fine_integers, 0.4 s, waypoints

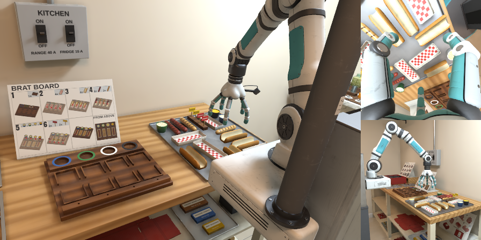R 501 -165 197, -1 0 -100, -3 100 0, 146, tips 0 -81 147, 77 -25 147, 47 65 147, -47 65 147, -77 -25 147. Base. Camera -286 631 688, 74 -51 -44, -53 -84 9
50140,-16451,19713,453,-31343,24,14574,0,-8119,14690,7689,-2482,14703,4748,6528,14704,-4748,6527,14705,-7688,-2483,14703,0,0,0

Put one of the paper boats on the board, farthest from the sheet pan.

52033,-10544,12479,1353,-31371,-67,11777,0,-7018,14697,6079,-1994,14700,3791,5146,14700,-3792,5145,14700,-6079,-1995,14700,-1,2,1
